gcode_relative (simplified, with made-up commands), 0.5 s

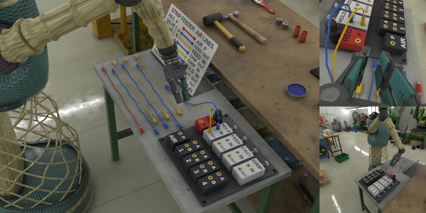R 745 -219 868, 17 -71 -69, -97 -23 0, 22. Base. Camera 431 -1490 2052, 12 72 -69, 99 -16 0

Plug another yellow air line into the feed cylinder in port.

G91 G1 X-18.7 Y58.6 Z-47.0 A-17.7 B-4.8 C4.4 S21.9
